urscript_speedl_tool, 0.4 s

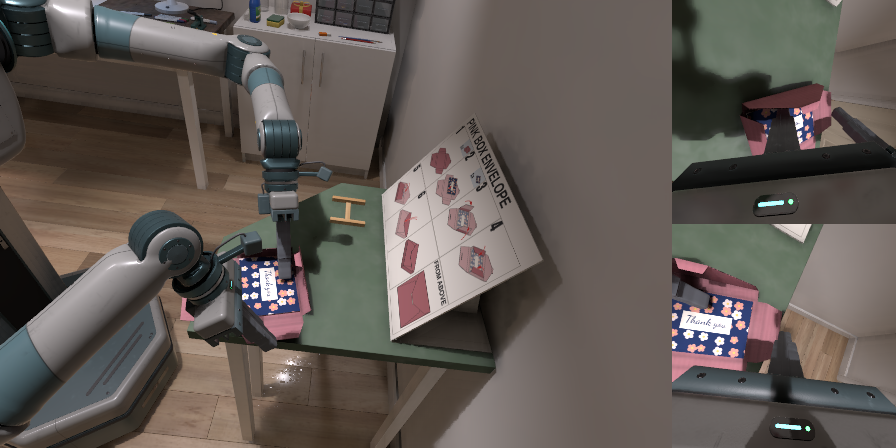R -44 585 301, 48 88 -2, 20 -13 -97, 0. L -30 590 455, 11 85 -52, 17 -53 -83, 0. Base. Camera 611, 9 70 71, 99 -12 0

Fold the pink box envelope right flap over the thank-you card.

speedl(in_tool([0.020, -0.018, -0.038, 0.00, 0.00, 0.00]), a=5) # right
rq_move(255) # right
speedl(in_tool([0.000, 0.000, 0.000, 0.00, 0.00, 0.00]), a=5) # left
rq_move(255) # left
set_base([0.000, 0.000, 0.000])
